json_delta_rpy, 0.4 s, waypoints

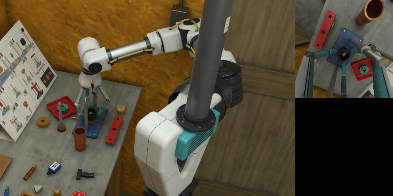R 560 -237 882, 0 0 -100, 88 47 0, 55, tips 0 -34 199, 29 17 199, -30 17 200. Base. Camera -365 636 2078, 45 -60 -66, -76 -65 8

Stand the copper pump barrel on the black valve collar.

{"arm": {"position": {"x": -4.2, "y": 6.8, "z": 122.7}, "rotation": {"roll": 0.0, "pitch": 0.1, "yaw": 0.0}, "thumb": {"thumb_x": 0.0, "thumb_y": 0.6, "thumb_z": 0.0}, "index": {"index_x": -0.2, "index_y": -0.3, "index_z": 0.0}, "middle": {"middle_x": -0.1, "middle_y": 0.2, "middle_z": 0.0}}, "base": {"forward": 0.0, "left": 0.1, "turn_left": 0.0}}
